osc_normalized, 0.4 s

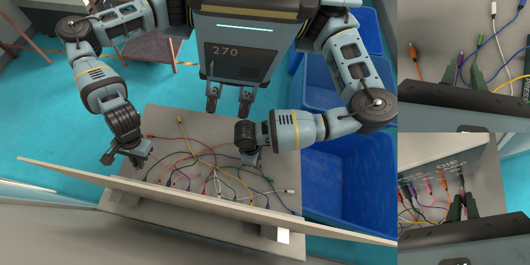R 554 -272 166, 30 -1 -95, -5 -100 0, 12. L 429 149 60, 8 42 -90, 98 -18 0, 30. Base. Camera 675 -15 765, -42 -12 -90, -21 98 -3

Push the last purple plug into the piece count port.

[0.048, 0.022, -0.025, -0.004, 0.002, 0.044, 0.99, -0.024, 0.051, -0.054, 0.009, 0.007, 0.031, 0.46, 0.000, 0.000, 0.000]
